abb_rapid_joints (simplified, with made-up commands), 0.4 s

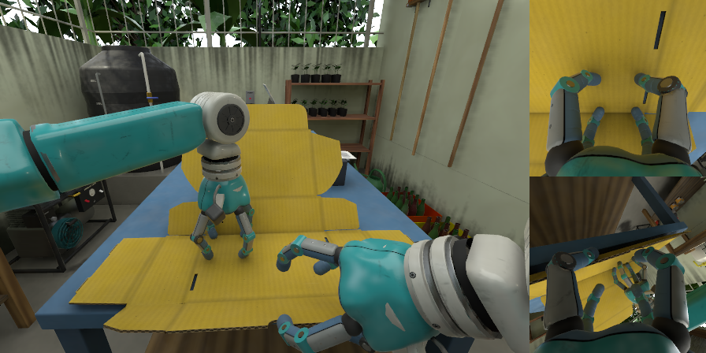R joints 3 12 -34 131 16 -76 -13, 360 -46 61, 52 56 -65, 31 58 75, 67, tips 0 -42 123, 38 0 123, 0 38 123, -39 0 123. L joints 58 12 -46 66 49 -97 9, 508 66 17, -1 0 -100, -74 67 0, 64, tips 0 38 123, 38 0 122, 0 -39 124, -39 0 124. Torso joints 467. Base. Head 0 22. Camera 168 0 278, 93 0 -38, 0 -100 0
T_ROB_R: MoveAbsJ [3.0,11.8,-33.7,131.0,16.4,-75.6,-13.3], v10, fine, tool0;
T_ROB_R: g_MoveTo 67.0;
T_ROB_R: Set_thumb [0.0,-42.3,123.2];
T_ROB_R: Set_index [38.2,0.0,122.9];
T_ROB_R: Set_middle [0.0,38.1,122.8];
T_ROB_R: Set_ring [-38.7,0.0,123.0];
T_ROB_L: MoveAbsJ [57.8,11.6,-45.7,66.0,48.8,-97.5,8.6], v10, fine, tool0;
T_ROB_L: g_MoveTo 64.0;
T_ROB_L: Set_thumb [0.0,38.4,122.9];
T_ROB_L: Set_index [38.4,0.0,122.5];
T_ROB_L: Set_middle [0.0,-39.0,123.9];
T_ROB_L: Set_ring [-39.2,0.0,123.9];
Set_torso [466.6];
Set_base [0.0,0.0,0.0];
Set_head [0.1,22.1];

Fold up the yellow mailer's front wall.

T_ROB_R: MoveAbsJ [10.6,10.2,-30.0,128.7,20.2,-80.4,-12.5], v150, fine, tool0;
T_ROB_R: g_MoveTo 52.7;
T_ROB_R: Set_thumb [0.0,-34.7,123.0];
T_ROB_R: Set_index [38.5,0.0,123.0];
T_ROB_R: Set_middle [0.0,38.4,122.9];
T_ROB_R: Set_ring [-38.9,0.0,122.8];
T_ROB_L: MoveAbsJ [57.3,11.3,-46.4,64.9,48.5,-96.9,7.9], v20, fine, tool0;
T_ROB_L: g_MoveTo 67.2;
T_ROB_L: Set_thumb [0.0,39.5,123.3];
T_ROB_L: Set_index [39.5,0.0,123.3];
T_ROB_L: Set_middle [0.0,-42.0,123.9];
T_ROB_L: Set_ring [-38.2,0.0,123.5];
Set_head [-0.1,22.1];
